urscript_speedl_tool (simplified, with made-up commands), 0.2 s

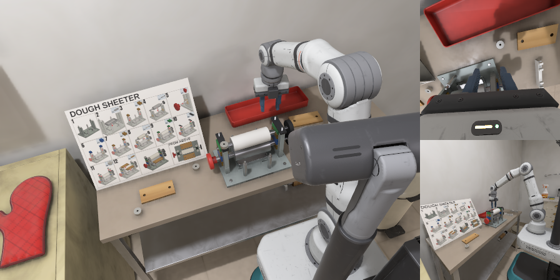R 131 798 831, 0 100 0, 100 0 6, 42. Base. Camera 1697, -8 75 65, 99 10 0

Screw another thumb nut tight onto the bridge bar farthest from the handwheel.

speedl(in_tool([0.055, 0.056, 0.075, 0.01, 0.03, -0.73]), a=5)
rq_move(157)
set_base([0.000, 0.000, 0.00])
